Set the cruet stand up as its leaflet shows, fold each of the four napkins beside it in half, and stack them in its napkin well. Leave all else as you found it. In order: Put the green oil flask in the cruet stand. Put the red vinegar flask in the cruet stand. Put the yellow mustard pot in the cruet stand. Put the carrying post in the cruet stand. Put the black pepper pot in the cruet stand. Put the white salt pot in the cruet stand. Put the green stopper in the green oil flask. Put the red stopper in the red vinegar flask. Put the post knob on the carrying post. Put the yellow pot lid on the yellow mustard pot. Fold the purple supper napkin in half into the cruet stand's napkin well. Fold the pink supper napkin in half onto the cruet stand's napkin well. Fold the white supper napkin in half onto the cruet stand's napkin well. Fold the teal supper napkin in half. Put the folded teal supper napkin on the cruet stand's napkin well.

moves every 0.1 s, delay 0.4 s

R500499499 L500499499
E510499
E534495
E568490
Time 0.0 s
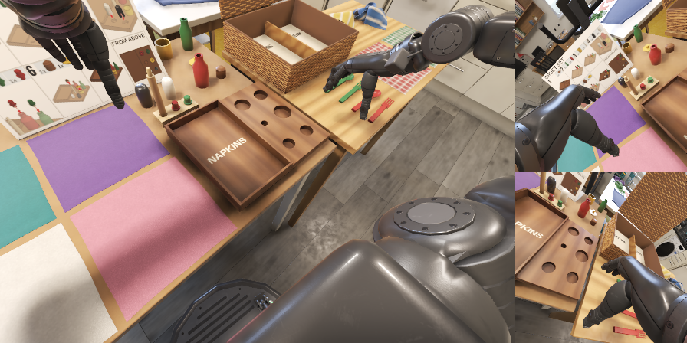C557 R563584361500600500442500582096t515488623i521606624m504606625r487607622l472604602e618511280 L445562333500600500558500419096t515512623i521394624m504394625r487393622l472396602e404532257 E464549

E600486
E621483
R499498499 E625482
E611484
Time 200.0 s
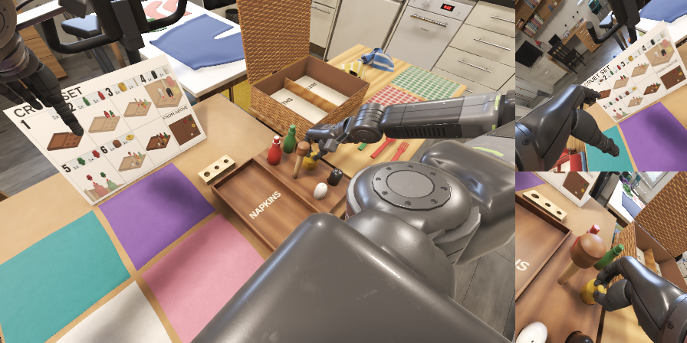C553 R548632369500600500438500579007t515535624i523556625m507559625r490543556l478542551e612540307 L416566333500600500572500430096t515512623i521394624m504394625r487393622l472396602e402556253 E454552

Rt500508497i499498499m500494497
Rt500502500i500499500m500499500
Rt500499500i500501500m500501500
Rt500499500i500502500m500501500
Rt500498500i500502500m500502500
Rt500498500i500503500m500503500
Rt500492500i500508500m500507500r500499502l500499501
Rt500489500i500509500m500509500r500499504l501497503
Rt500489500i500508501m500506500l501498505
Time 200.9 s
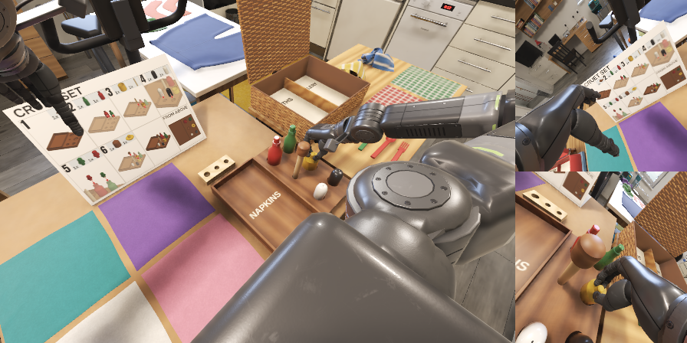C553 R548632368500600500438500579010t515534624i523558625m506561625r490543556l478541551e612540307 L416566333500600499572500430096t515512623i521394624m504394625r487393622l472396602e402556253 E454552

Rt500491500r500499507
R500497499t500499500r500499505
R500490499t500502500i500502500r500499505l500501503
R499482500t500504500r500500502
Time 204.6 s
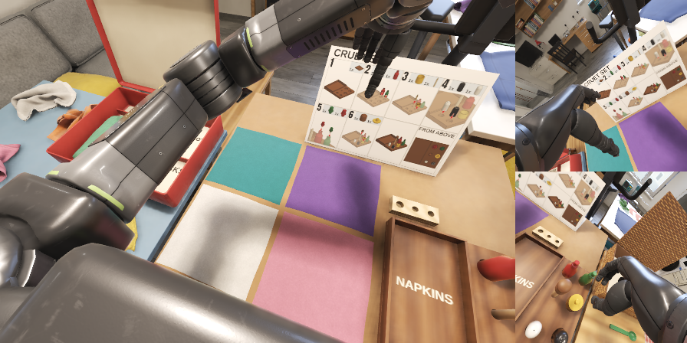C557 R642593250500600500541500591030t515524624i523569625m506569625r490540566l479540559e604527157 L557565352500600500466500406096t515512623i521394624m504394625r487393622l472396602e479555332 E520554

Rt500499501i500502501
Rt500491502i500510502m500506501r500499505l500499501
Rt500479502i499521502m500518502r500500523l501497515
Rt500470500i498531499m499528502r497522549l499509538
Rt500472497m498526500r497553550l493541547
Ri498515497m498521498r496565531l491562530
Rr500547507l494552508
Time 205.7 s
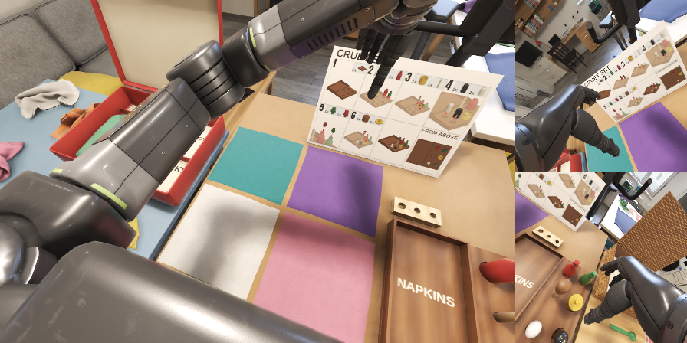C557 R642593249500600500542500591096t515491624i521602625m504601627r487585624l473573610e603527156 L557565352500600500466500406096t515512623i521394624m504394625r487393622l472396602e479555332 E520554

R496499508500497500500t500510501i500491501m500495500r500494500l500493503 L499503499500502500500t500495501i500505501m500505500r500505500l500503502
R493499516500494500500t500515501i500486501m500489500r500488500l500490505 L498507497500505500500t500490501i500510501m500511500r500511500l500508504e494501502
R490500524500491500500t500516501i500486501m500488500r500488500l500489505 L498511495500508500500t500489501i500512501m500512500r500512500l500509505e486498505
R488500530500488500500t500513500i500488500m500488500r500488500l500490502 L498514494500510500500t500487500i500512500m500512500r500512500l501508504e483497506
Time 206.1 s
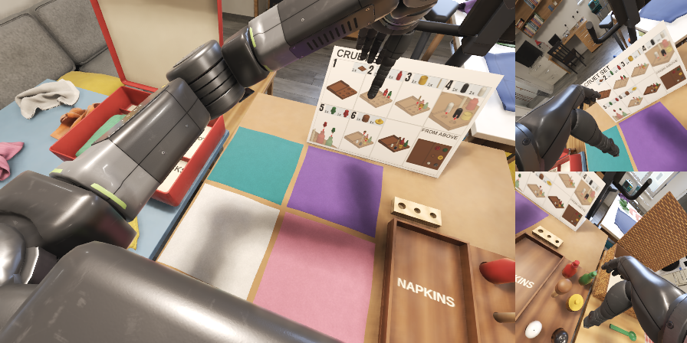C557 R642593249500600500542500591096t515488623i521605624m504606625r487606621l472602604e603527156 L557565352500600500466500406096t515512623i521394624m504394625r487393622l472396602e479555332 E520554

R485499535500486500500t500513500i500488500m500488500r500488500l500490501 L498517492500512500500t500488500i500511500m500512500r500512500l501507503e484501505
R484499538500485500500t500507500i500490500m500488500r500488500l500496500 L498518491500513499500t500488500i500511500m500512500r500512500l501509502e483501505
R484499539500484500500t500506500i500496500m500489500r500495500l500497500 L498519491499513499500t500497500i500501500m500501500r500506500e482500505
R484499540500484500500i500498500m500495500r500495500 L497519491499513500500t500486500i500506500m500502500r500505500l500507500
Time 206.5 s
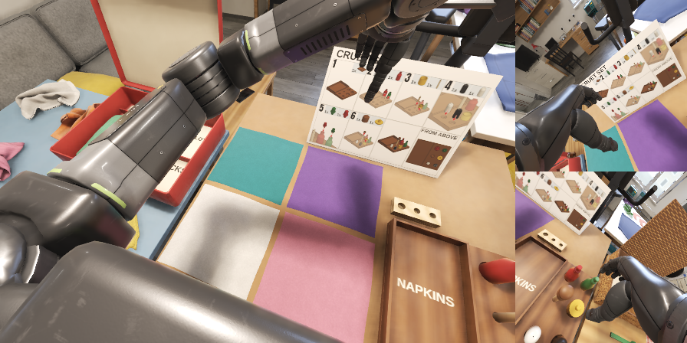C557 R640593254500600500535500594078t515501624i521592625m504597625r487596621l473592608e608529160 L557568351499600500460500408084t515503624i521404626m504403625r488403622l472402606e476555333 E520554

R484499539500485500500i500498500m500500499l500498500 L497518491500514500500t500499500i500502500m500502500r500502500l499502500
R483500539501485500500t501510499i500493499m500499499 L498519490500514500500t500496500i500504500m500505500r500504500l499504500
R483502538501485500500t500502500i500498500m500498500 L498519490500513500500t500501500i500503500m500505500r500502500l500502500
R483503538500484500500t500499500i500501500 L497519490500513500500t501487498i500507499m500502499e493520498
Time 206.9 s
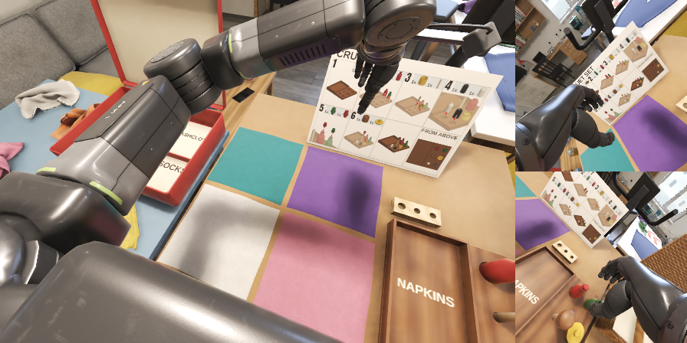C557 R634593269500600499514501599054t515512624i521580626m504583625r487583621l473584609e619535170 L557576347500600500444500417059t515490624i521416626m504416625r488416622l473413609e468555335 E520554

R483505537500484500500 L497518491500513500500t502471494i500515498m500506499
R483507536501484500500 L498518491499513499500t500502500i500499500m500501500
R483509535501485500500 L498519491499513499500
R483510535500485499500 L497519490500513500500i500492501
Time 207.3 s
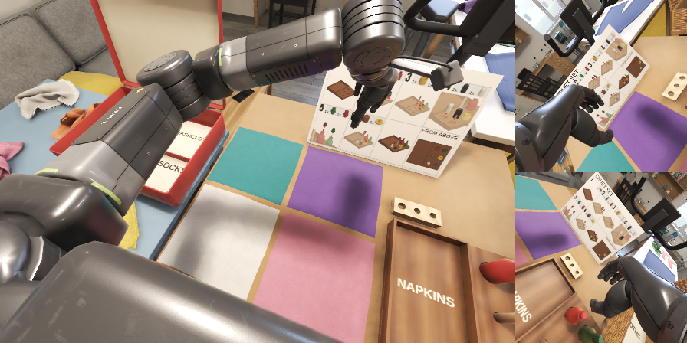C557 R627594286500600500491500600044t515519624i521576625m504580625r487580621l473582609e629544185 L556584342499600500429500430052t515486625i521419626m504418625r488420622l472418609e464560336 E520554

R482512535500484499500 L497519489500514500500
R482513534500484500500 L497518490500514500500
R483513533500485500500 L497518490500513500500
R483512534501485500500e496514542 L498518490500513500500
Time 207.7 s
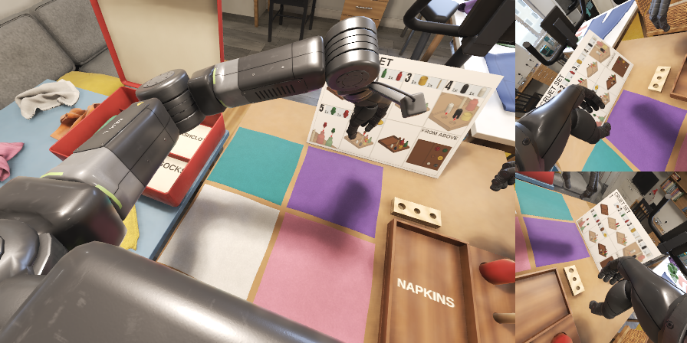C557 R621597301500600500469500595049t515515624i521579625m504579625r487580621l473582609e634553202 L556592339500600500417500445041t516478624i521423625m504421625r488420622l473418609e460568335 E520554

R483512533501484500500e493513543 L498519490500513499500
R482513533501484500500e490513544 L497518490500513499500
R481514533500485500500e487512544 L497518489500513500500
R480514533500485499500 L498518490500513500500
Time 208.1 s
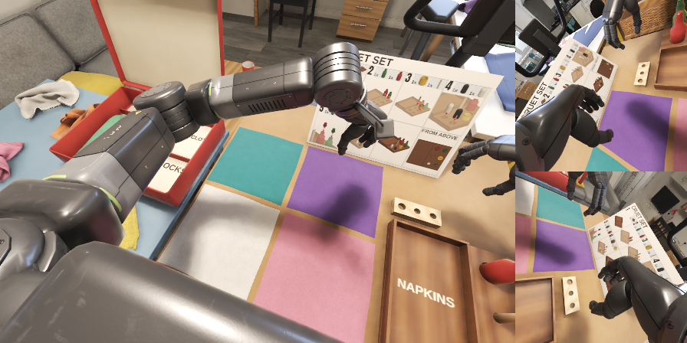C557 R614603316500600499448501585049t515515624i521579625m504579625r487580621l473582609e635562220 L555601334499600500407499462050t515485624i521421625m504421625r488420622l473418609e457573334 E520554

R478514530501485499500 L498519490500513500500
R475515528501485500500 L497519490500513500500
R474516525500489500500 L497518490500513500500
R470517522500491500500 L497518490500514500500
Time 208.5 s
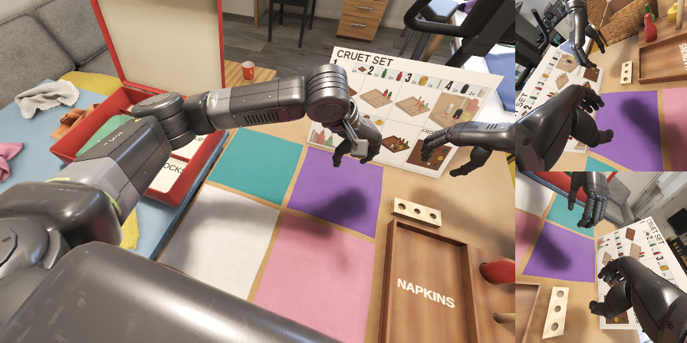C557 R607609330500600499430500571049t515515624i521579625m504579625r487580621l473582609e631568239 L555609330500600500402500481050t515486624i521421625m504421625r488420622l473418609e454577332 E520554

R468519519501493500500 L498518490500514499500
R466520517501494499500 L498519490499513499500
R464520516500494499500e480507523 L498519489499513500500
R463520516500493500500 L497518490500513500500
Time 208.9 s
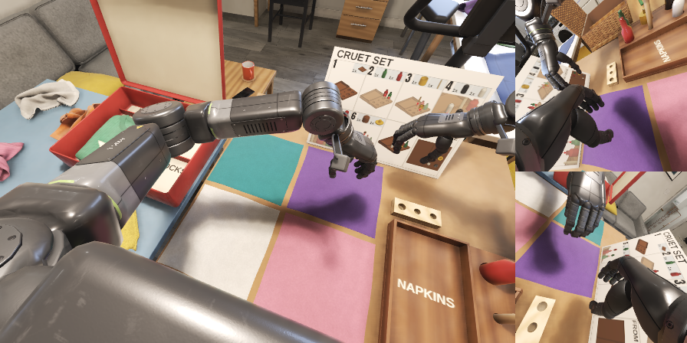C557 R597616342500600499417500556049t515515624i521579625m504579625r487580621l473582609e623572255 L554617326499600500400499500050t515486624i521421625m504421625r488420622l473418609e453581331 E520554

R466518515501494500500 L498516491500512500500
R469517513501494500500 L498514492500511500500
R476513510500496500500 L498512492500509500500
R481510507500497500500 L498509494500506500500
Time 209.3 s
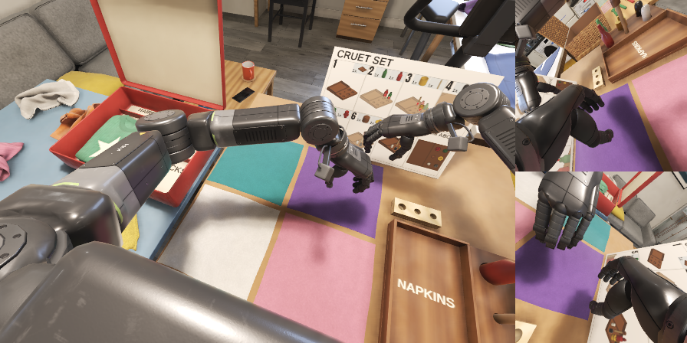C557 R583625350500600499412501547049t515515624i521579625m504579625r487580621l473582609e614576265 L554626322500600500402500520050t515486624i521421625m504421625r488420622l473418609e453585329 E520554

R489504503 L499504497500503500500
hold
L500499499
hold
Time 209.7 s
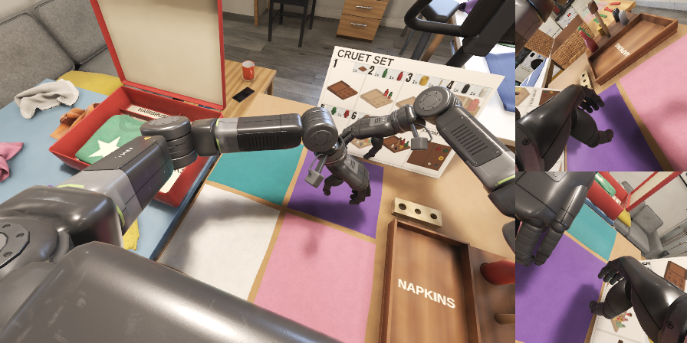C557 R571632356500600499408500539049t515515624i521579625m504579625r487580621l473582609e605579273 L553632319500600500406500535050t515486624i521421625m504421625r488420622l473418609e454587327 E520554

hold
hold
hold
L498498499
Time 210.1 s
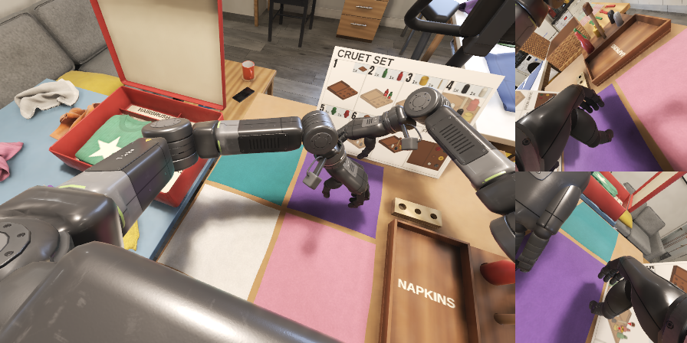C557 R569634357500600500408500538049t515515624i521579625m504579625r487580621l473582609e603580275 L553633318500600500407500538050t515486624i521421625m504421625r488420622l473418609e455588327 E520554

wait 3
R500502499 L499502500
R500505499 L499505499
R499510498 L499510499500501500500
R499513499 L499513499e500503498
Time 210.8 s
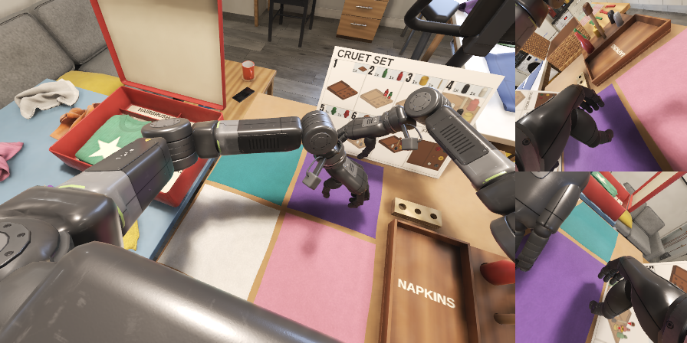C557 R569634357500600500408500538049t515515624i521579625m504579625r487580621l473582609e603580275 L553633318500600500407500538050t515486624i521421625m504421625r488420622l473418609e454588327 E520554

R499515499 L499516499
R500515499 L499515500
R500515498 L499516499
R500514499 L500514500
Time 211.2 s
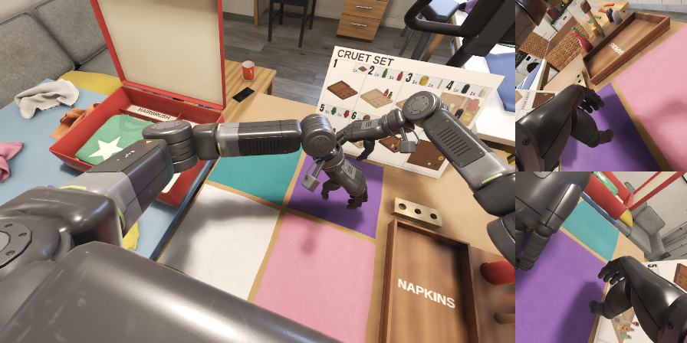C557 R569637357500600500408500538049t515515624i521579625m504579625r487580621l473582609e603581275 L553636318500600500408500538050t515486624i521421625m504421625r488420622l473418609e454589327 E520554

R499511499 L499511499500501499500
R499507499500501500500 L499507499
R500503499 L499504500
R500500499
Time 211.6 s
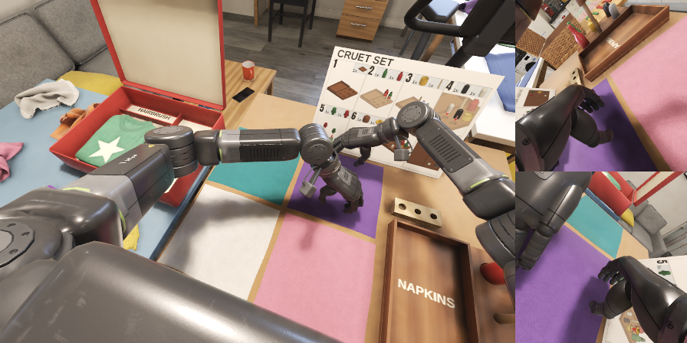C557 R569644356500600500408500538049t515515624i521579625m504579625r487580621l473582609e601584275 L553643318500600500408500538050t515486624i521421625m504421625r488420622l473418609e454591325 E520554

hold
hold
R499500499
R499501499 L500501499
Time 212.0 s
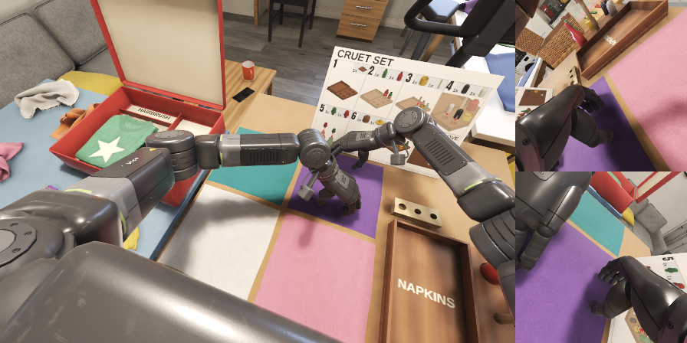C557 R569647356500600500408500539049t515515624i521579625m504579625r487580621l473582609e599585275 L553647318500600500408501539050t515486624i521421625m504421625r488420622l473418609e454593324 E520554

R499502499 L500502499
R500502499 L499503499
R500502499 L499502499
R500503499m500501500 L499503500
Rt500499500 L499503500
L499504500
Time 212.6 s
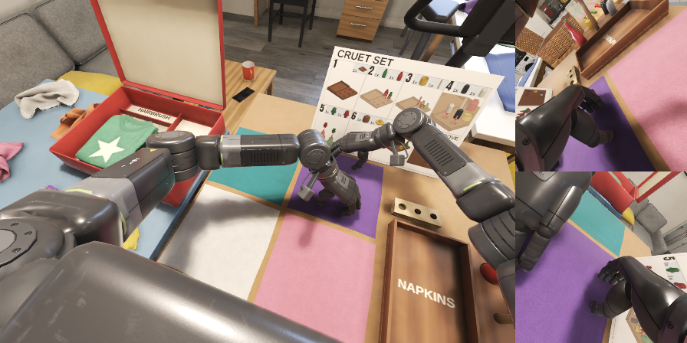C557 R569647356500600500408500539049t515515624i521579625m504579625r487580621l473582609e599586275 L553647318500600500408501539050t515486624i521421625m504421625r488420622l473418609e455594324 E520554

Ri501501500
R500503499t500499501m500501501 L499503500i500499500
Lt499500500
hold
